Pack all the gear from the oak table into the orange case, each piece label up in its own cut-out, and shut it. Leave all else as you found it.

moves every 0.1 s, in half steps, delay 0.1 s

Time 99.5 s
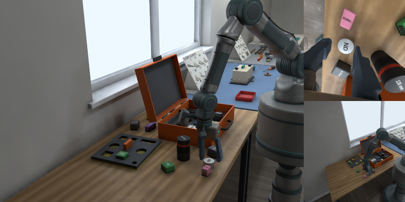C519 R547666536501600500412500548060e586516556

R502518501
R502508501
hold
hold
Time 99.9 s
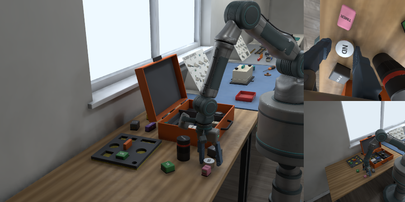C519 R547669536500600500412500548060e585518555

R502496500500500500460
R502496500500500500460
R502498500500500502460
R502498500499500502460
R502498501498500500490
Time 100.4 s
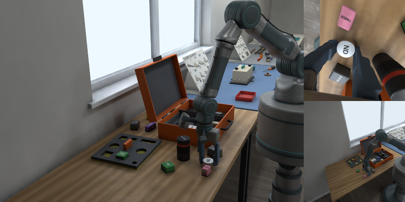C519 R547669536500600500412500548045e585518555

R502498501500500500490
R502498501500500500490
hold
hold
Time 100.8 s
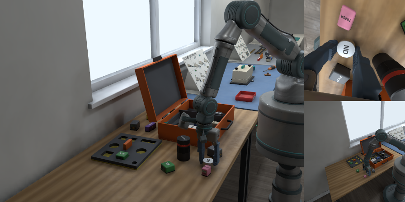C519 R547669536500600500412500548045e585518555

hold
hold
R500456500
R495414497
R480400492
